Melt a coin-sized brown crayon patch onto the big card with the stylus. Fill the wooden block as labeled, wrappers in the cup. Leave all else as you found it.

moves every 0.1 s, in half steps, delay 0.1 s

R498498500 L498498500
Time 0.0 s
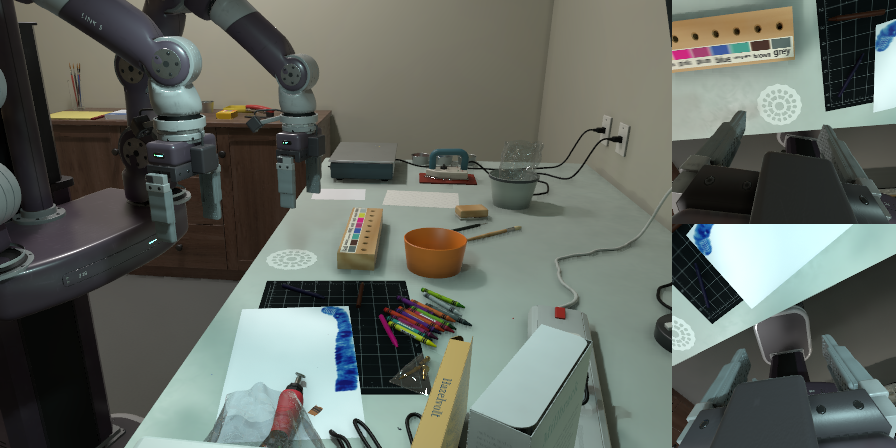C520 R445568432500600500459500409094e384478432 L482578494500600500458500409094e427481511

R498494500 L498492500
R498480500e500482500 L498480500e500482500
R498464500e500464500 L498464500e502464500
R498452500e498454500 L498452500e500456500
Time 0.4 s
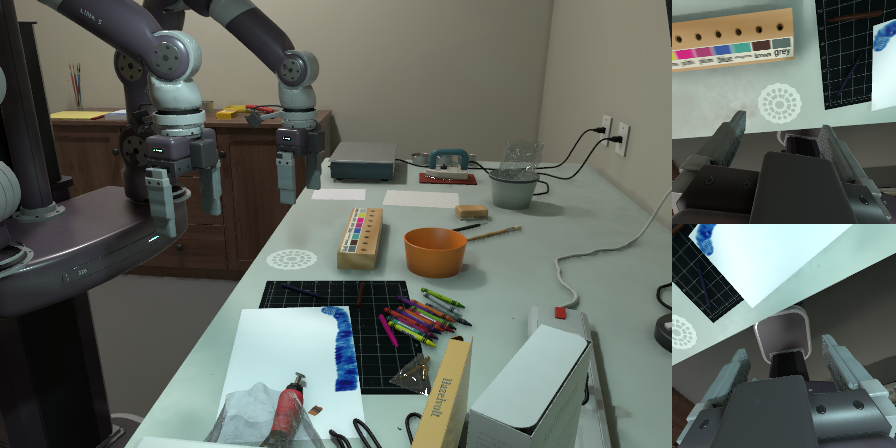C520 R446564432500600500459500409094e384474432 L482573494500600500458500409094e427477511

R498448500e496456500 L498448500e496456500
R498448500e496454500 L498448500e496456500
R498452500e500456500 L498454498e500456500
R498460500e502458500 L498460498e504456500
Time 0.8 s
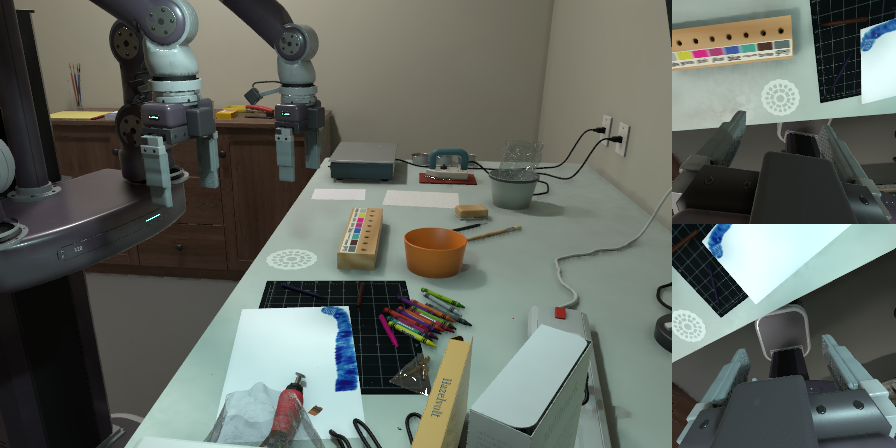C520 R445554432500600500459500409094e384466432 L482564494500600500458500409094e426469512

R498474500e506464499 L498472500e508462497
hold
hold
R498498500
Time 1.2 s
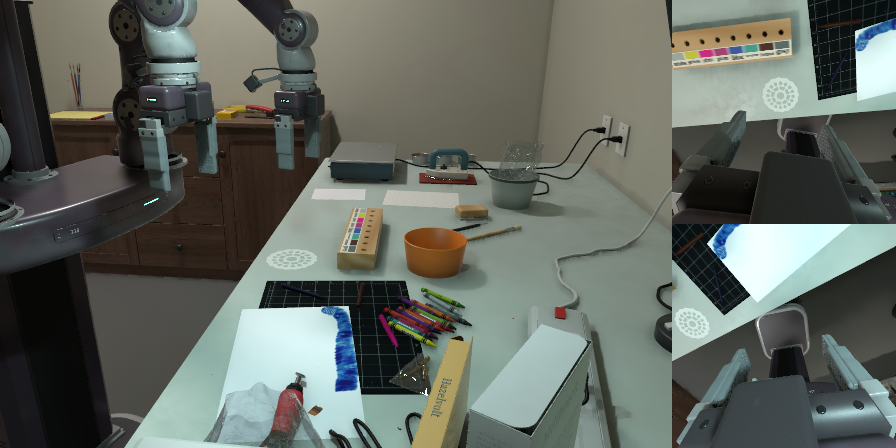C520 R445550432500600500459500409094e385459432 L482560494500600500458500409094e427462511

hold
hold
B501502502
B503509509
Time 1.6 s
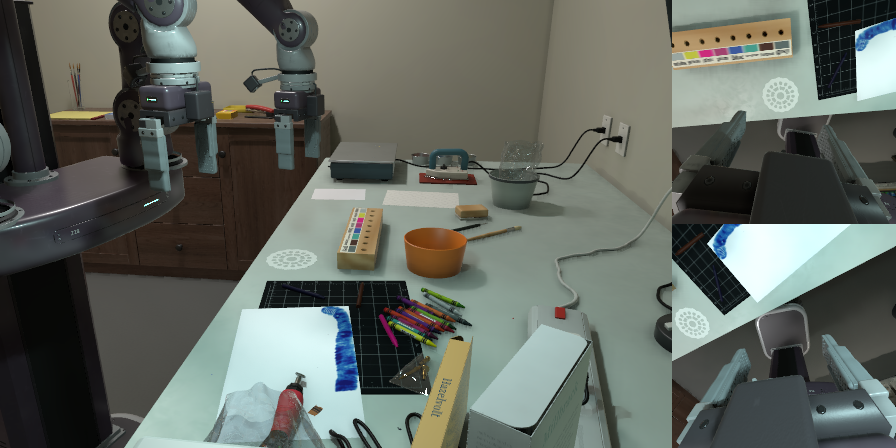C520 R446550433500600500459500409094e385459432 L482559494500600500459500409094e427462512

B507522520
B512536532
B515547542
B517554549
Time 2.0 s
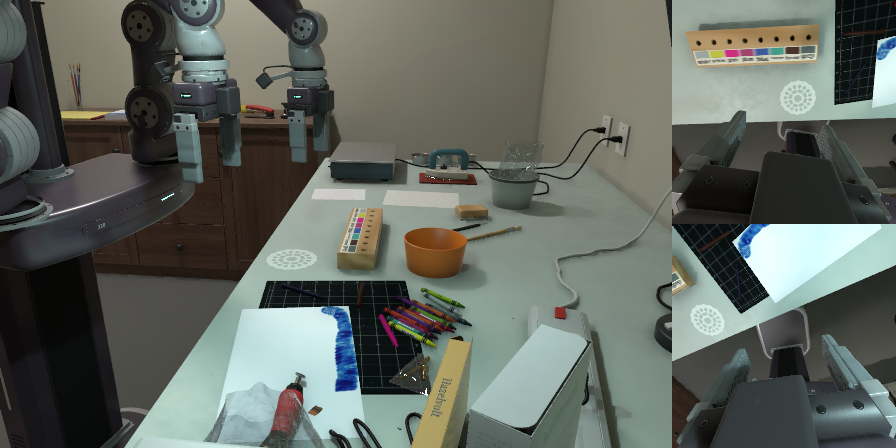C520 R456550446501600500465501406094e393459440 L489559510500600500465500406094e431462521

B518556551
B517554550
B515549545
B513540537
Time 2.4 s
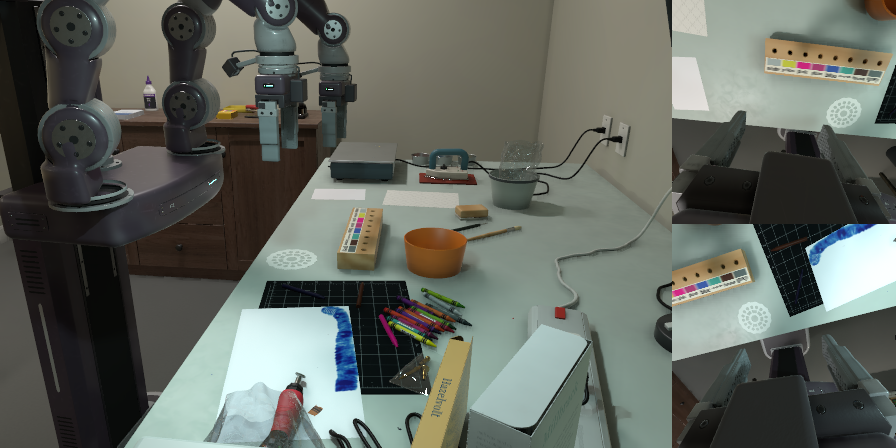C520 R479550483500600500481500402094e419459467 L500560551500600499481499402094e442462555

R497498496 L497496496 B510528526
B505515514
hold
hold
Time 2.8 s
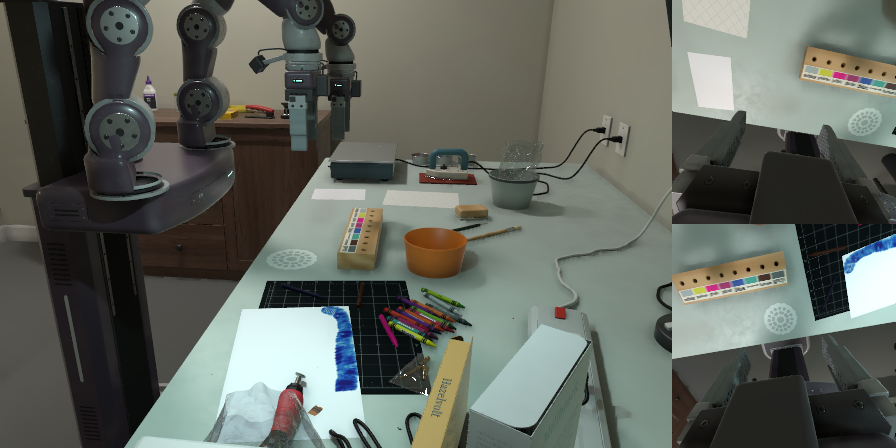C520 R484550494500600500487500401094e426459476 L502559564500600499486499401094e444462564

hold
hold
hold
hold
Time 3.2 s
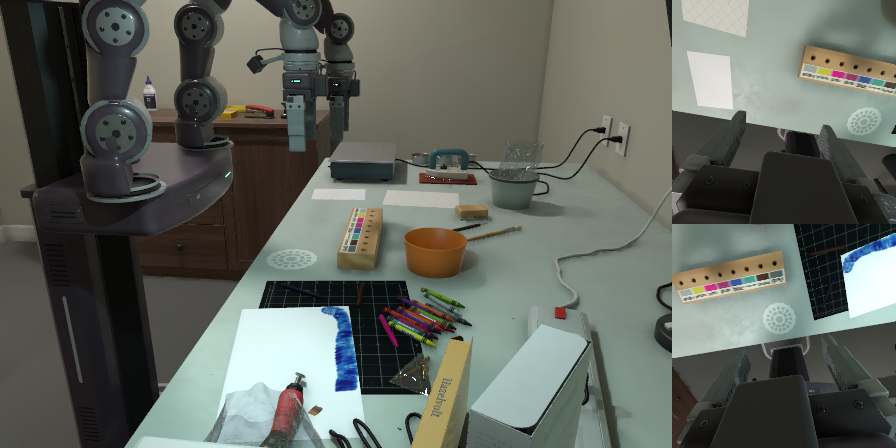C520 R484550493500600500486500401094e426459476 L502559563500600499486499401094e444462564

hold
R497512459500516500500
R500528419500530500497
R500534405500536500500
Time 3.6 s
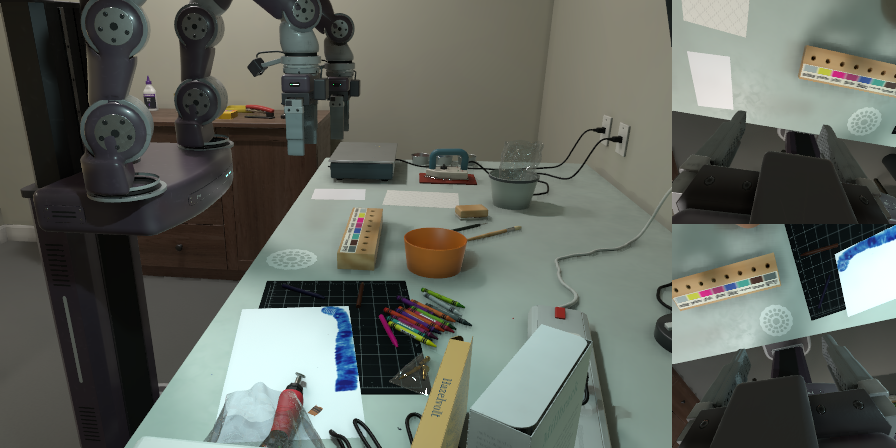C520 R484553485500600501476501403093e426460474 L502559563500600499486499401094e444462564

R498534402498538500496
R498534402498538500500
R498532404498536500500
R498534402496538499500
